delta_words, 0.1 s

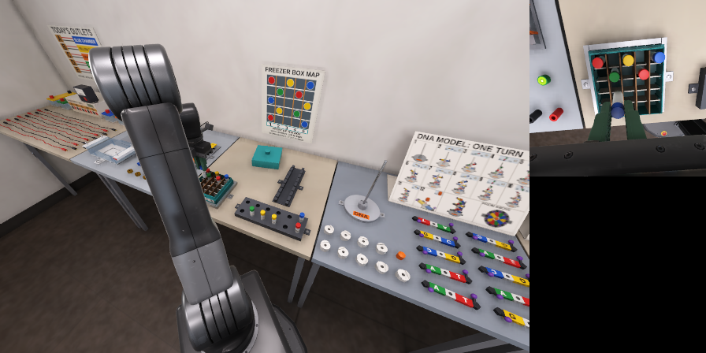R -262 508 627, 1 100 0, 91 -1 -41, 17. Base. Camera 1443, 0 67 74, 100 0 0

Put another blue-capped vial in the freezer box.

R left 23 down 8 away 15 tipaway 0 close 3 B500500500
